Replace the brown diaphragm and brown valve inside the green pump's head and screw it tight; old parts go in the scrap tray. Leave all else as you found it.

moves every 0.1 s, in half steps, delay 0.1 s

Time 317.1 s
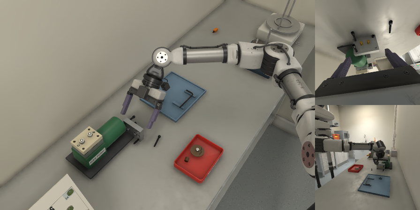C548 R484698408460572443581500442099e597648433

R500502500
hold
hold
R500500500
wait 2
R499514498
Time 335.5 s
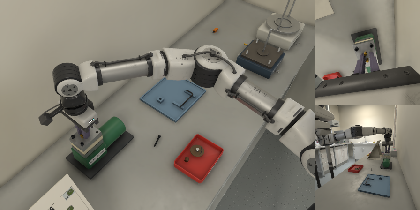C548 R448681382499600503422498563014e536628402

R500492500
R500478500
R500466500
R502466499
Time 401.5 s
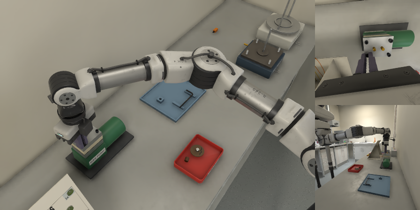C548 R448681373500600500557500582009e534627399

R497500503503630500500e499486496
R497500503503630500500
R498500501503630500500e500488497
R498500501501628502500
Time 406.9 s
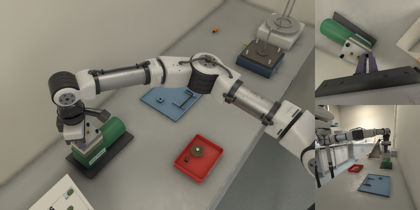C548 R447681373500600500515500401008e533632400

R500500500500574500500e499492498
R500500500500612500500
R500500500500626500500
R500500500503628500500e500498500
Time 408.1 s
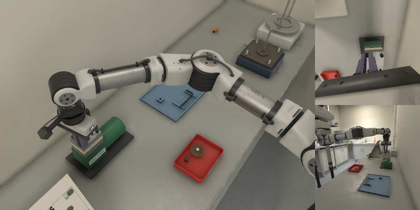C548 R448681374500600500418500557008e534630400

R497500500501628502500e502488499
R497500500501628502500
R497500500501630502500
R497500500501630502500e503490500
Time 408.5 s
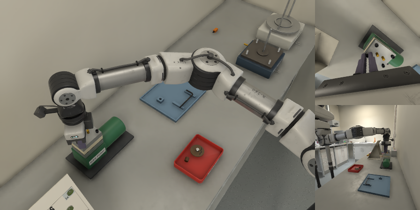C548 R448681373500600500493500600008e534628400

R497500500501628502500
R497500500503628500500
R497500500503628500500e500492497
R497500500501630502500
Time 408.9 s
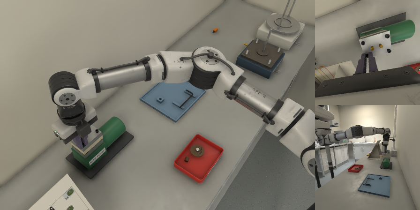C548 R448681373500600500573500568008e534627399

R498500501501630502500e502484499
R498500501501630502500
R498500501503628500500e499486496
R498500501503628500500
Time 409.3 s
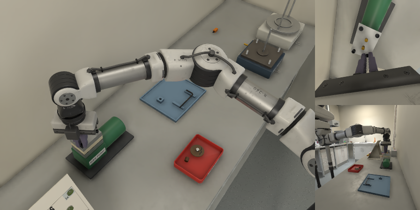C548 R448681373500600500599500485008e534625399

R498500501501628502500e500484497
R498498501501602502500
R498498501500556500500
hold
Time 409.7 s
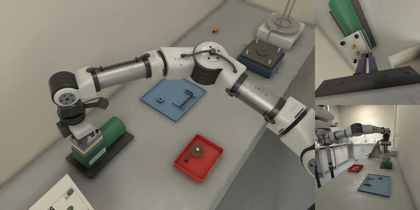C548 R447681373500600500561500421008e534623399

hold
hold
R498498501501498502510
R498498501501498502506
hold
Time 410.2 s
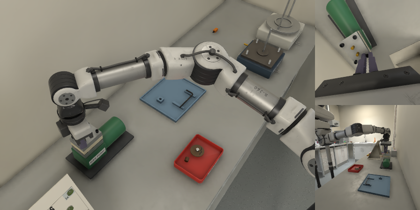C548 R447681373500600500558500419008e534623398

hold
hold
hold
R500502500500476500500
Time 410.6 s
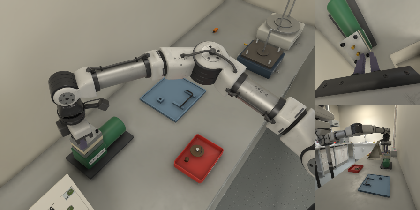C548 R447681373500600500558500419014e534622398

R500502500500436500500
R502500499499402498500e497508500
R502500499499388498500
R500500500500388500500e498508501
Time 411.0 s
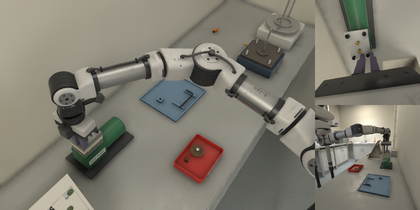C548 R447681373500600500589500454014e534624399

R500502500498388501500
R500500500497388500500e498508501
R500500500499388498500
R500498500500388500500e500502500
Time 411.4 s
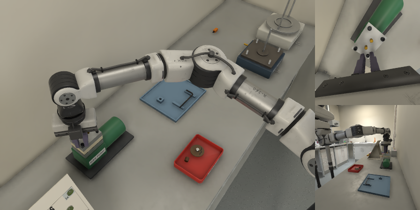C548 R447681373500600500595500530014e534626399

R500500500498386501500
R500500500498386501500e503502503
R500502500499388498500
R500500500500412500500
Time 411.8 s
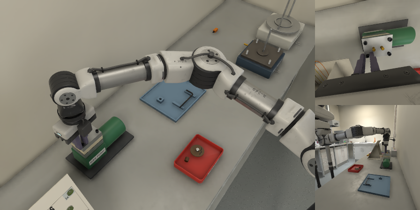C548 R447681373500600500546501589014e534627400

R500500500500452500500
hold
hold
hold
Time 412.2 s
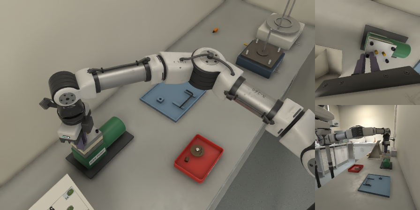C548 R447681373500600500517500599014e534628400

R500500500500500500486
hold
hold
hold
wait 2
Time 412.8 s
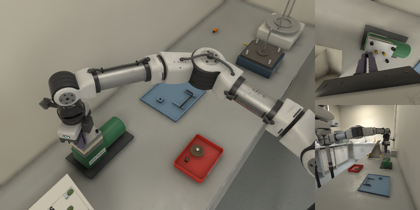C548 R447681373500600500517500599008e534628400

R500502500500524500500
R500502500500566500500e499492498
R500502500502598499500
R500502500502610499500
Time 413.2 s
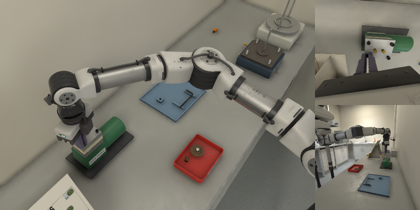C548 R447681373500600500544500590008e534628400

R500502500502612499500e500492497
R499502498501612502500
R499500498501612502500e502486499
R499500498500612500500
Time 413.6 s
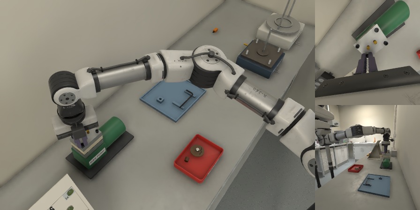C548 R447681374500600500594500533008e534626399

R499500498500614500500
R499500498502614499500e502488496
R499500498503612500500
R497500500503612500500
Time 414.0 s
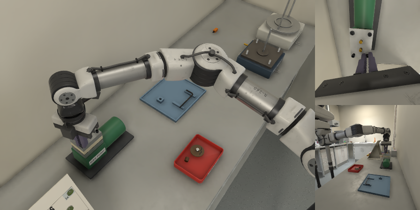C548 R448681374500600500590499457008e534624399

R497500500501588502500e502492499
R497500500498548501500
hold
hold
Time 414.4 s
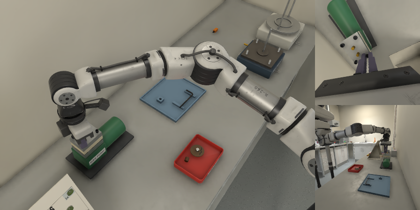C548 R448681373501600500558499419008e534623398

hold
R497500500501500502510
R497500500501500502507
hold
hold
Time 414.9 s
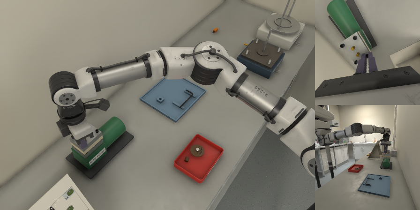C548 R448681373500600500558500418008e534622398

hold
hold
R500496500500472500500
R500490500500426500500
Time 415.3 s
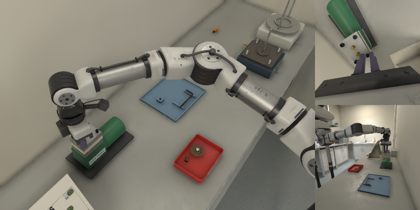C548 R447681373500600500559500419015e534622398

R500486500497390500500e501502502
R500484500497376500500
R500484503498374501500
R499488506500374500500e501504502
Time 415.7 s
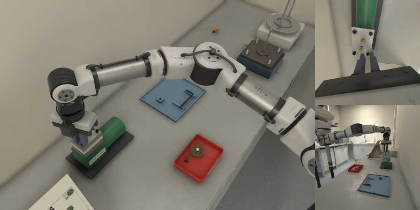C548 R447678373500600500598500480015e534623399

R501492514500374500500e504502505
R501496520500374500500e504502505
R503500526499374498500e503510507
R501500527499374498500e506510508
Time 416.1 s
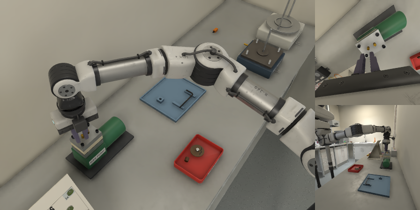C548 R448677376500600500578500562015e535624400

R501500527497374500500e505512509
R501500527498374501500e506512511
R503500529500374500500e508508509
R504500527500374500500e508508509
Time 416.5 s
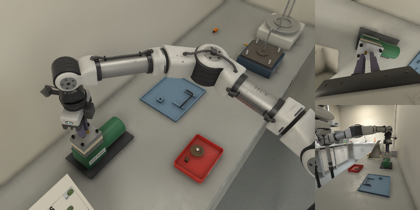C548 R448677382500600500502500600015e536627401

R503500526500374500500e506506508
R501502527498374501500e503506507
R501502527499374498500e507506505
R503502526499374498500e504506505
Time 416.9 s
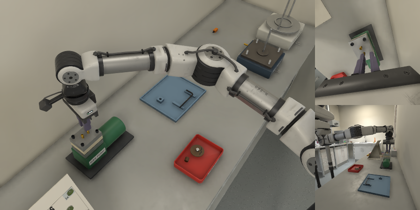C548 R448677388500600500425500566015e537628403

R502502519500374500500e501506504
R500504513498376501500e504506505
R499506506498374501500e503506503
R500506503498374501500
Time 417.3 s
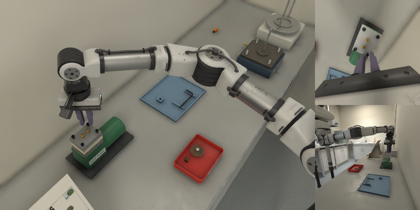C548 R449677391500600500401500486015e537629404

R501506502500374500500
R500508500500374500500e501508502
R500508500500374500500e501506502
R500508500497374500500e500502500
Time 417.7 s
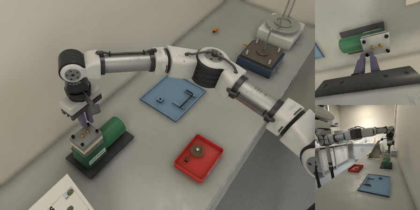C548 R449679391500600500448500415015e538631404

R500506500497400500500
R500504500500446500500
R500500500
R500500500
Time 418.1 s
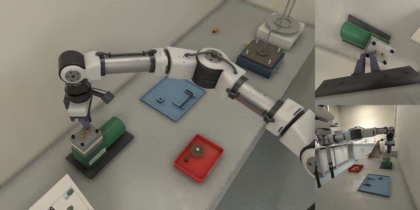C548 R449680391500600500502500400015e538632404

hold
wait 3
R500500500500500500485
hold
hold
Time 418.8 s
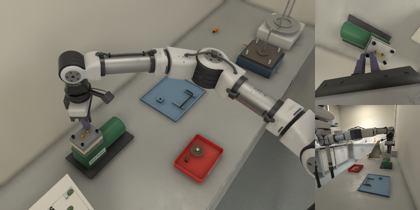C548 R449680391500600500501500400012e537632404

hold
R500500500500526500500
R502500499500574500500
R502500499500612500500e501496502
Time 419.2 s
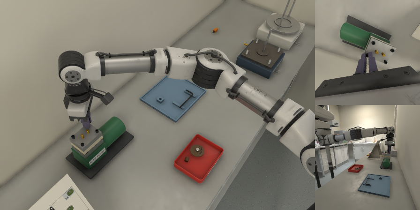C548 R449680391500600500490500401008e537632404

R502500499500628500500
R502500499502630499500e499494498
R500500497502630499500
R500500497502628499500e502496499
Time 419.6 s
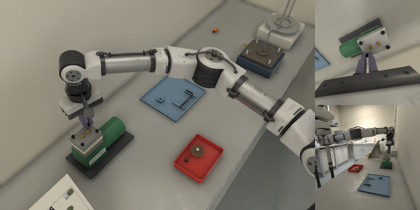C548 R449680392500600500417500444008e538632405

R500500497500628500500
R500500497500628500500e500492500
R500500497502630499500
R500500497502630499500e497488497
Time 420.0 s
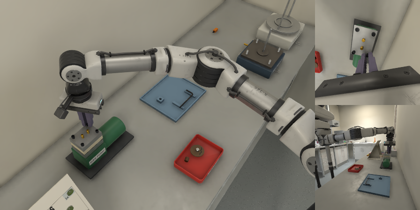C548 R449680392500600500404500529008e538631405

R499500498500630500500
R499500498500628500500
R499500498500628500500e500496500
R499500498503630500500
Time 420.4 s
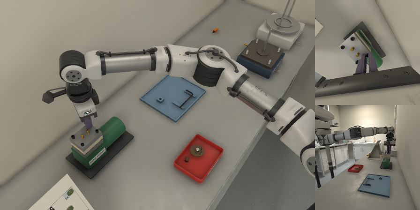C548 R449680392500600500463501593008e538630405

R499500498503630500500e502488499
R497500500502630499500
R497500500500628500500
R497500500501628502500e500494500
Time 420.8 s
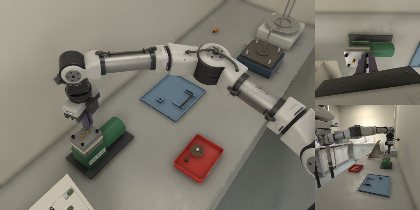C548 R449680391501600500550500587008e538628404

R497500500503630500500
R498500501503630500500e502488499
R498500501503630500500
R498500501503630500500e500486497
